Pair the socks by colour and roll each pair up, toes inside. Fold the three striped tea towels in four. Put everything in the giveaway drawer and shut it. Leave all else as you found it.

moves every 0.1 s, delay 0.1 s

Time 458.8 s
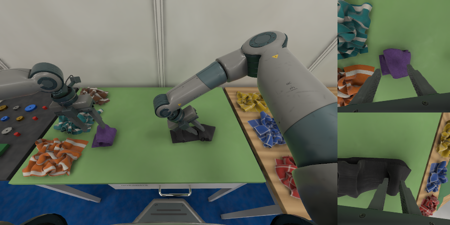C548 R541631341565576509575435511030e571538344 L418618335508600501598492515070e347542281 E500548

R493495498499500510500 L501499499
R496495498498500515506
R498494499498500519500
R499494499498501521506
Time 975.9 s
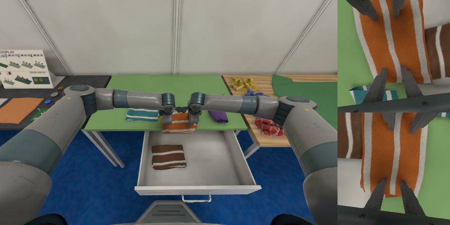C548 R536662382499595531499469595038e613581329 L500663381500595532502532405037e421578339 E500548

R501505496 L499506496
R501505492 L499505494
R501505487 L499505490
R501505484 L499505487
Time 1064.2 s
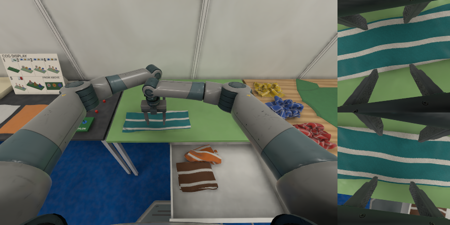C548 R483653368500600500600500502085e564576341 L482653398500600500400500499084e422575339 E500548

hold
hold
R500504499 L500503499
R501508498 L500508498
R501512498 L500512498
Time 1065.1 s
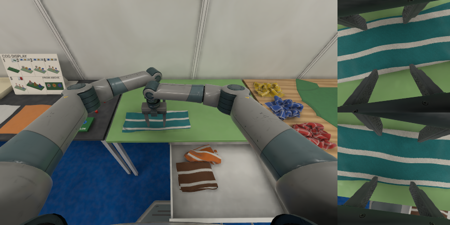C548 R483658367500600499600500502085e563580341 L482658398500600500400500499084e422578338 E500548

R501514499 L500513499
R501514499 L500514498
R501513499 L500513498
R500509499 L500509498
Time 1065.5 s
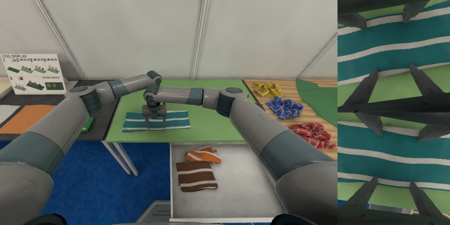C548 R483662367500600499600500502085e563583340 L482662398500600500400500499084e423580338 E500548

L500504499
hold
hold
hold
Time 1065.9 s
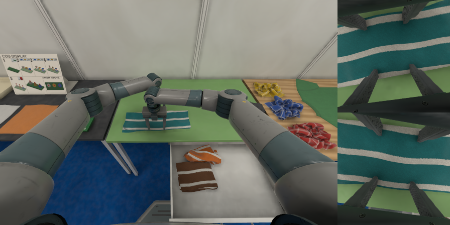C548 R483664367500600500600500502085e563583340 L482664398500600500400500499084e423581338 E500548

hold
hold
R501499498 L502498499
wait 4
R501500499 L500500499
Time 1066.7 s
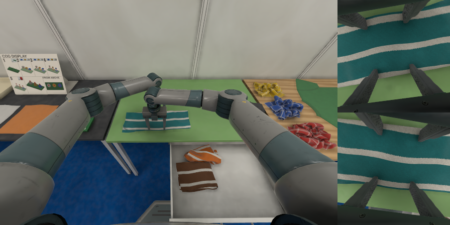C548 R483664367500600500600500502085e563583340 L482664398500600500400500499084e424581338 E500548

R501501499 L500502499
R501503499 L501504499
R500504499 L501505499
R501505499 L501505499
L500506499
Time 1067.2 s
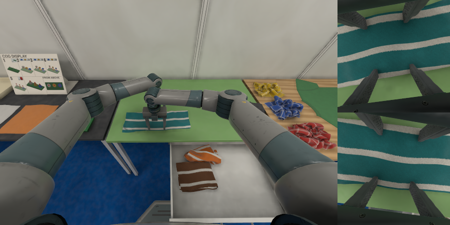C548 R483665367500600500600500502085e563584340 L482665399500600500400500499084e424582338 E500548

R501504499
L500505499
R501503499500500500490 L500504498500500500491
R501504499500500500490
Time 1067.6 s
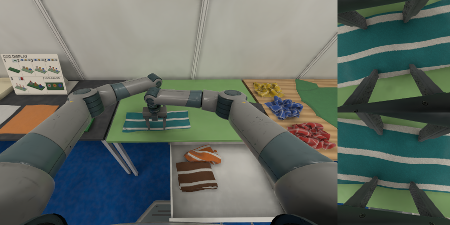C548 R483665368500600500600500502085e563584340 L482665399500600500400500499084e425582338 E500548

hold
R501503499
R501503499500500500493 L500504499500500500493
hold
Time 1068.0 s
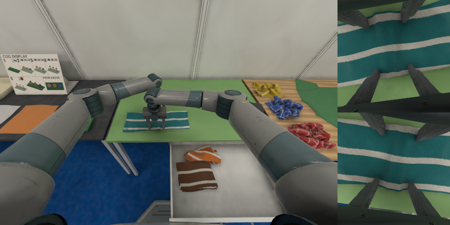C548 R483665368500600500600500502075e563584340 L482665399500600500400500499076e424582338 E500548

hold
hold
R501503499500500500491 L500503498500500500490
R501504499 L500503498500500500490
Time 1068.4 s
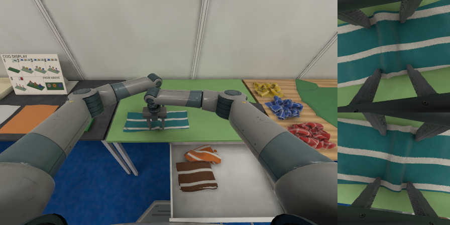C548 R483665368500600500600500502060e563584340 L482665399500600500400500499059e424582338 E500548

L500504498500500501503
R501503499
R501503499500500500493 L500504498500499500490
L500504498500499500490
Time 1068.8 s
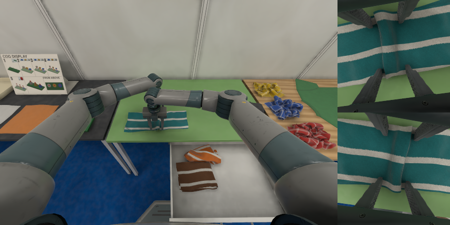C548 R483665368500600500600500502053e563584340 L483665399500600500400500499052e425582338 E500548

hold
R501504499
R501504499500500500491 L499504499500500500493
hold
R501503499
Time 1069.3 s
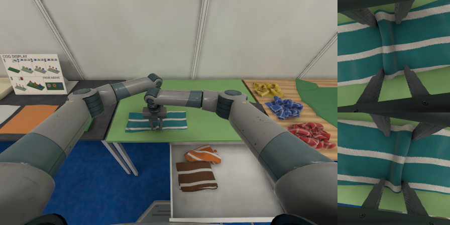C548 R483665368500600500600500502045e563584340 L483665399500600500400500498046e424582338 E500548

hold
R501504499499500500493 L499504498500500501492
hold
hold
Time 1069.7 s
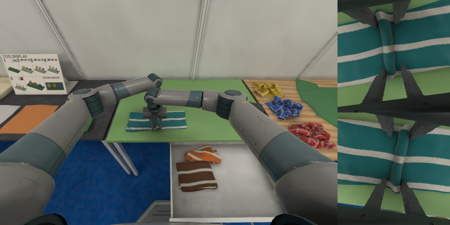C548 R483665368500600500600500502039e563584340 L483665399500600500400500498038e424582338 E500548

R501503499
R501503499500500500490 L499505498500500500492
R501503499500500500490
R501504499
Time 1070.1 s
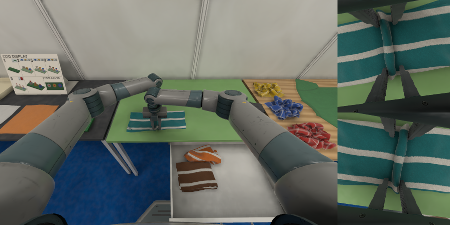C548 R483665368499600500600501502029e563584340 L483665399500600501400500498030e424582338 E500548

L499504498
R501504499500501499493 L499504498499500500492
hold
L500505499
R501503499
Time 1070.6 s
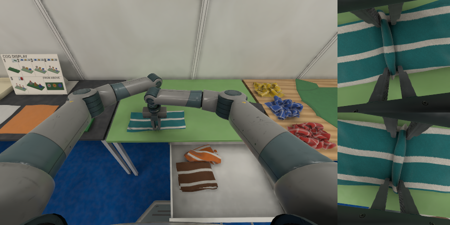C548 R483665368500600500600500502023e563584340 L482665399500600500400500498023e424582338 E500548

R501503499500500500490 L500505499500500501492
R501504499500500500490
L500504498
hold
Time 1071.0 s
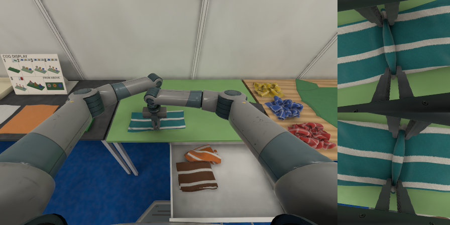C548 R483665368500600501600500502014e563584340 L483665399500600500400500498016e425582338 E500548

R502504499499500500495 L500504499500500500492
hold
hold
hold
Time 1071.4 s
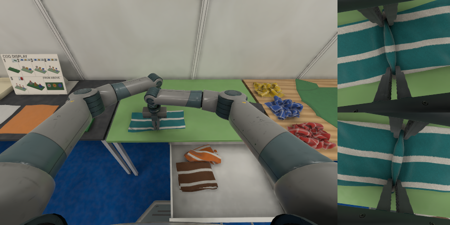C548 R483665368499600500600501502010e563584340 L483665399500600500400500498011e425582338 E500548

R502504499500500499495 L499504499500500500495
R502504499500500499495
hold
hold
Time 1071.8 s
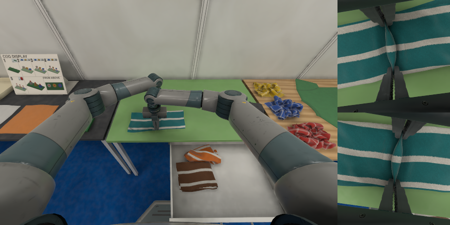C548 R483665368500600500600500502005e563584340 L483665399500600500400500498005e425582338 E500548

hold
R501503498500500500490 L499504499501500500490
hold
R501504498
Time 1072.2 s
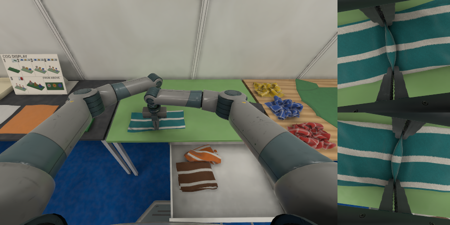C548 R483665368499600501600501502004e563584340 L483665399500600500400500498005e425582338 E500548

L499505498500500500500
hold
hold
L499504499
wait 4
R502500499499500499500 L499500498
R502496499 L498496498
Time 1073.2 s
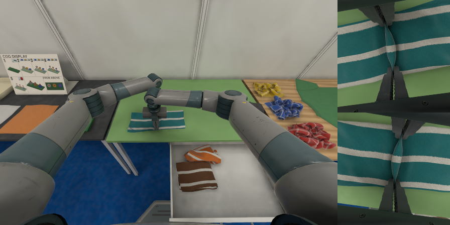C548 R483665368499600501600501502004e563584340 L483665399500600500400500498005e424582338 E500548

R501492499 L498492498500500501500
R501488499499500499500 L499488498
R501484498 L500483498
R501483498 L500481498
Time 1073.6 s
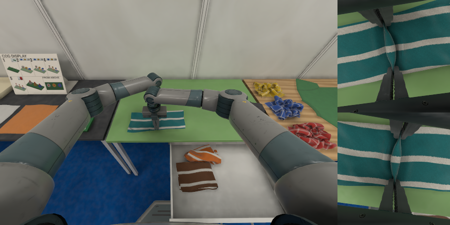C548 R484663367500600499600500502004e563582340 L482663398500600500400500498004e423580338 E500548

R501481499 L500480499
R500479500 L500479499
R500477500 L500477499
R500475499 L500474499
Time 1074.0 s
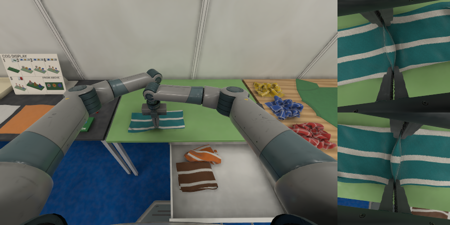C548 R483657367501600499600499502004e563579341 L482657398500600500400500498004e422577338 E500548

R501472498 L500471499
R501470498 L501469499
R501467499e502481504 L501467498
R500465499e499478505 L501465499
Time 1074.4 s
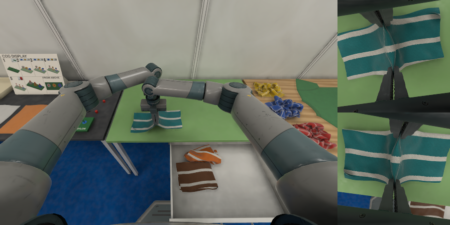C548 R484648367501600499600499502004e564575342 L482648398500600500400500498004e421573339 E500548

R500462499 L500463499
R500461498 L500461498
R500458499 L500458499e501476504
R500456499 L501456498
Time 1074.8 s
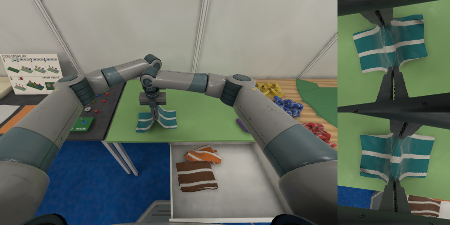C548 R483636367501600499600499502004e565567343 L482636398500600500400500498004e420566340 E500548

R501453499 L500454499
R501452498 L500452498
R501449499 L500449499
R501450499 L501450499
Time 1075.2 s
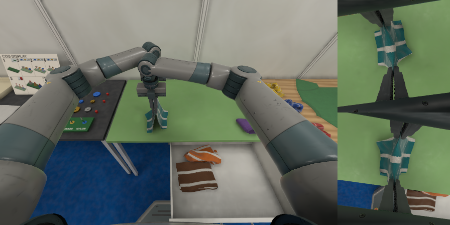C548 R483622367501600499600499502004e565559344 L482622398500600500400500498004e419558341 E500548

R500462498 L501463498
L501478498
hold
hold
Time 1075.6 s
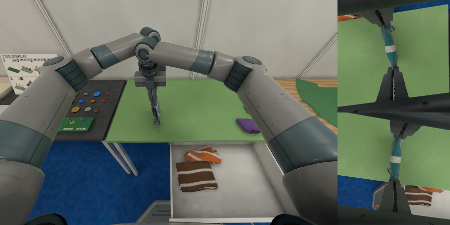C548 R483611367501600499600499502004e564554345 L482611398500600500400500498004e420553341 E500548

hold
hold
hold
R501499499
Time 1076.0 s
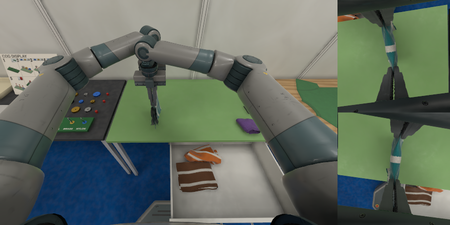C548 R483611367501600499600499502004e564554345 L482611398500600500400500498004e420553341 E500548

hold
hold
hold
hold
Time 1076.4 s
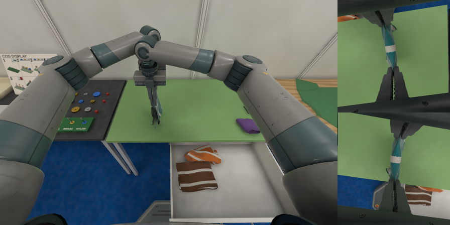C548 R483611367501600499600499502004e564554345 L482611398500600500400500498004e420553341 E500548

hold
hold
hold
hold
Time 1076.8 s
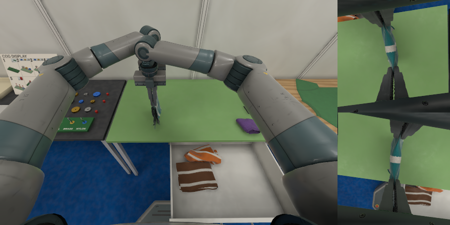C548 R483611367501600499600499502004e564554345 L482611398500600500400500498004e420553341 E500548

hold
hold
hold
hold
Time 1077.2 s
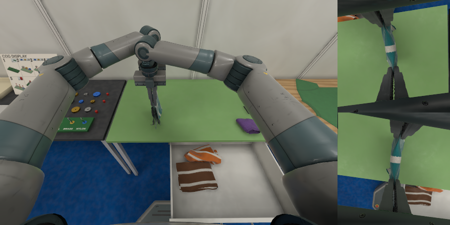C548 R483611367501600499600499502004e564554345 L482611398500600500400500498004e420553341 E500548

hold
hold
hold
hold
